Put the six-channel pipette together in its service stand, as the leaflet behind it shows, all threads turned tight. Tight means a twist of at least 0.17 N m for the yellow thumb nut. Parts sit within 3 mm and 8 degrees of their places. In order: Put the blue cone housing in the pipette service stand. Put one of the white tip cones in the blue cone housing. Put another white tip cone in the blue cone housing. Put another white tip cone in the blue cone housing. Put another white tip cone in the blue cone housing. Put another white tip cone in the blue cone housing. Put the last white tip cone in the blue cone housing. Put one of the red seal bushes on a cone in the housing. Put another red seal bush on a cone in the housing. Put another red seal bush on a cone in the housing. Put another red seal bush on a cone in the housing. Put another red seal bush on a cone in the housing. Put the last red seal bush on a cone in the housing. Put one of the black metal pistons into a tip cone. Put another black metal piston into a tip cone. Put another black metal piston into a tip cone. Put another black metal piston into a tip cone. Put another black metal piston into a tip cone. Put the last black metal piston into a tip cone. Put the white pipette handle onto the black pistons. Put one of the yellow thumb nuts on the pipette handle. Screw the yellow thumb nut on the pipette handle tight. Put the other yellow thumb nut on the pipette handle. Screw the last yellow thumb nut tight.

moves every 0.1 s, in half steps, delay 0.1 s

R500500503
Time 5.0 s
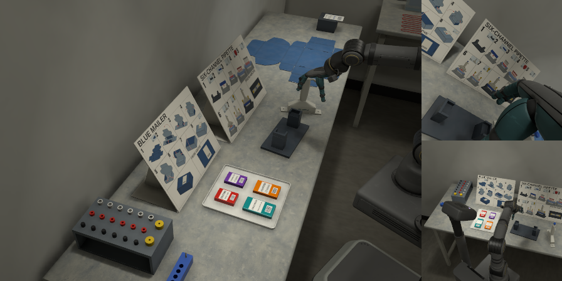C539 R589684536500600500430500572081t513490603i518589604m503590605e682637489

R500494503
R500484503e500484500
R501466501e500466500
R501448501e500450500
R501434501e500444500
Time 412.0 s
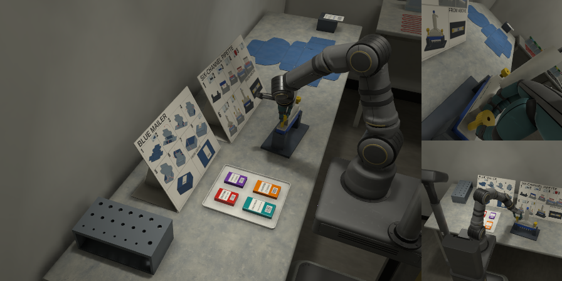C539 R571714542500600501569500573018t512524604i520554604m505554604e598620479

R502500499498648501500t503523491i499492497
R500500500498648501500
R500500500500648500500m499490496
R500500500500640500500
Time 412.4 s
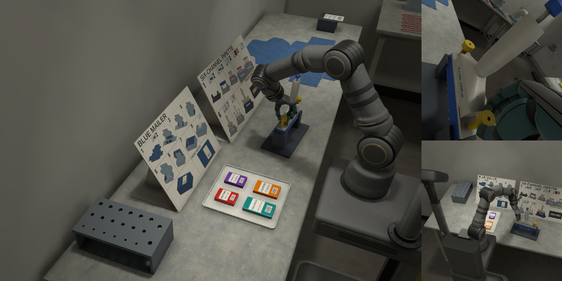C539 R571714542500600500600500499017t512525604i520554604m506555605e589629489

R500500500500602500500
R500500500498558501500t503516495i499493498m500492497
Rt501505499i499497500m500497499
R500500500500500500500t500499500i500501500m500501500
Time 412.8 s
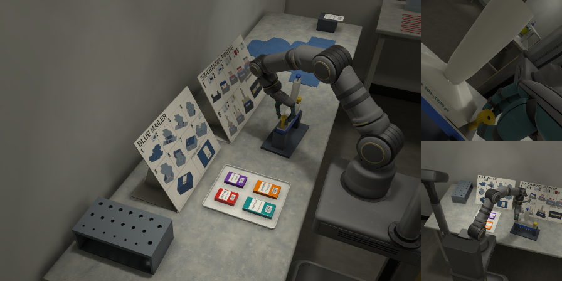C539 R571714542500600500585501447017t512526604i520555605m505555605e587634495

R500500500500456500500t500499500i500501500
R500500500499410498500t500499500i500502500m500502500e510468464
R500500500499376498500t500499500i500503500m500503500
R499500498499358498500t499498499i500503500m500504500
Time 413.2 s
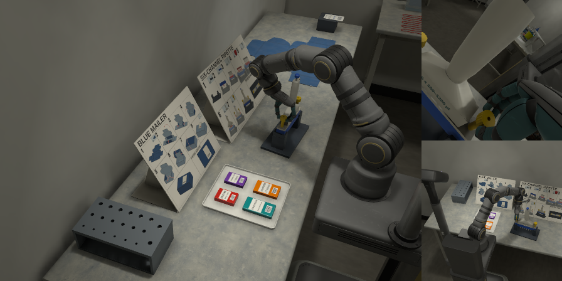C539 R571714542500600500596500472022t513522604i520556605m505557605e588630490

R499498498500352500500t499498499i500501500
R499498498500350500500m500501500
R498498501502352499500
R497500499501352497500
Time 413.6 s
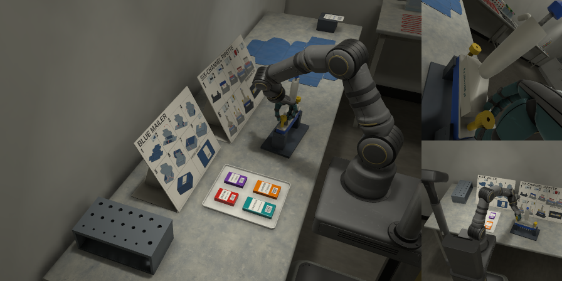C539 R571714542500600500586500551027t512520604i520558605m505560605e597621480

R497500499501352497500
R499500496499360498500t500499501i500501500
R499500496500398500500i500502500m500501500
Rt501501501i500499501m501498501
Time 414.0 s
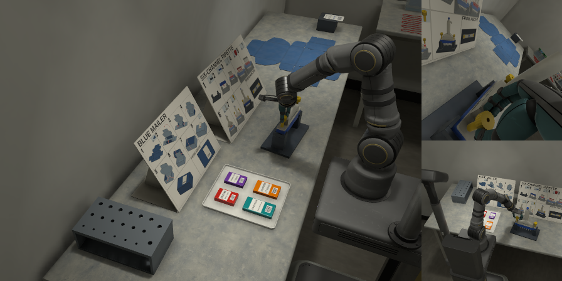C539 R571714542501600501523499597028t512519604i520558605m505560605e609615473

Rt501507500i500492500m501492500
Rt501504500i500496500m500496500
Rt501508498i499497499m500497498
R500500500500508500500t501515496i498495498m499495497
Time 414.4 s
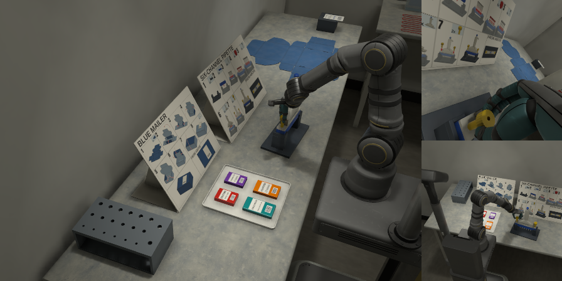C539 R571714542500600501507499600020t513523604i521555605m506555605e610614472

R501500502500546500500t502522492i498490497m499491496
R501498502500590500500t502521492
R499498503500624500500t503521492i499488496m500491497
R501500502498642501500
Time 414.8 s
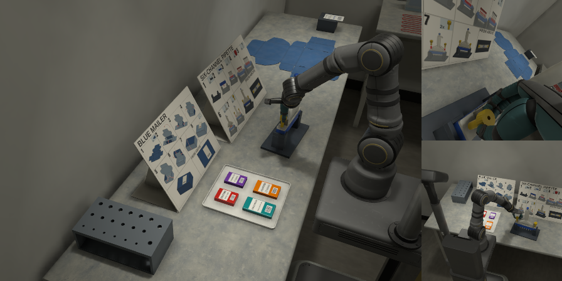C539 R571714542500600501535499594016t512526604i520555605m505554604e604616475

R500500500498648501500e424548558
R500500500500648500500t503522492
R500500500500648500500
R500500500500648500500
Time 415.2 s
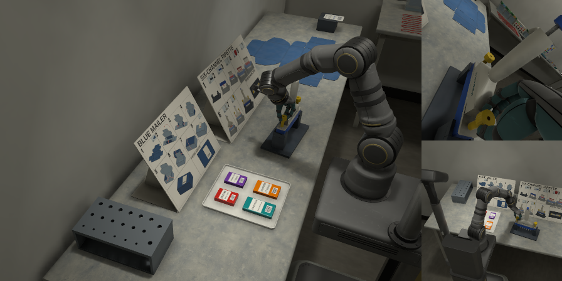C539 R571714542500600501592500539016t511525604i521554605m505554604e592624484

R500500500498650501500
R500500500498642501500t506522491i498490497
R500500500498602501500
R500498500499558498500t504517495i498492498m500493498
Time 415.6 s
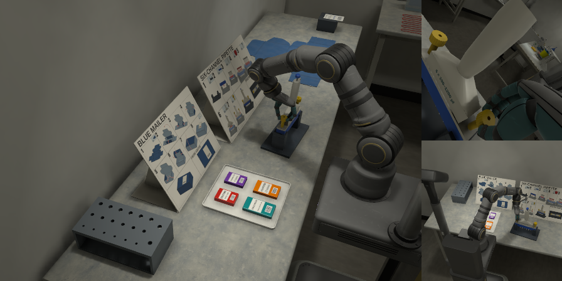C539 R571714542499600500592501461016t511526604i521554605m505554604e587633493

Rt500506499i499497499m500498499
R502500499500500500500t499499500i500500499m500501500
R500500500500456500500t499499500i500501500e508484486
R500500500500410500500t499499500i500502500m500502500
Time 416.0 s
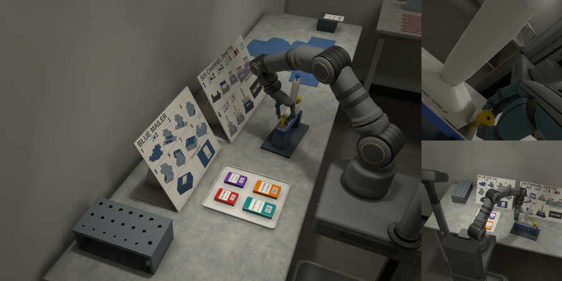C539 R571714542500600500585500448019t511524604i521555605m506555605e587634494

R500500500500376500500t499499500i500502500m500503500
R500498500500360500500t500495499i500504500m500505500
R500498500499354498500t501495499
R500498500499352498500t502496500
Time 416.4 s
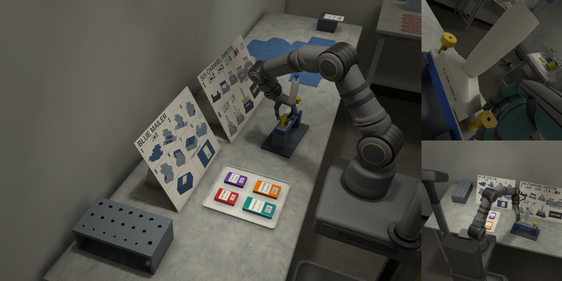C539 R571714542500600500599500511026t511520604i521559605m506559605e591625485

R497498499501352497500t502499500
R497498499499352498500t501500501
R497500499500352500500i500501501
R499500496500360500500
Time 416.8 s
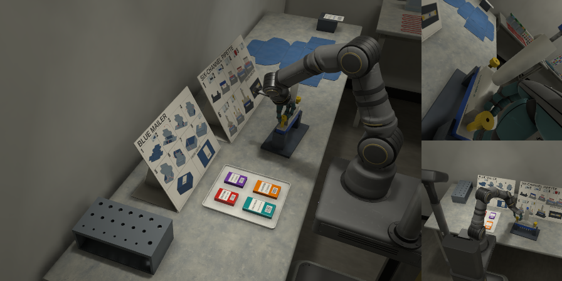C539 R571714542501600500558500581030t512517604i520560605m506560605e603617476

R499500496500398500500
R499500496
R497500499500478500500
hold
